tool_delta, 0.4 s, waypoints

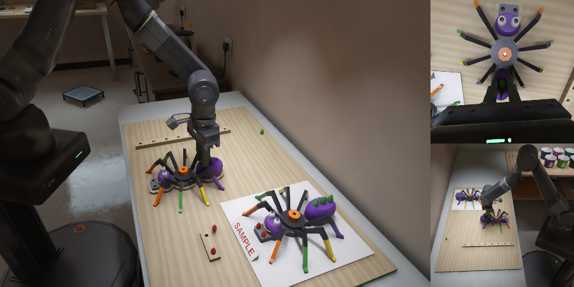R -24 518 654, 0 100 0, -50 0 87, 21. Base. Camera 1399, 1 57 82, 100 -2 0

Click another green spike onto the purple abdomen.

R500501483500500500500 B499500500
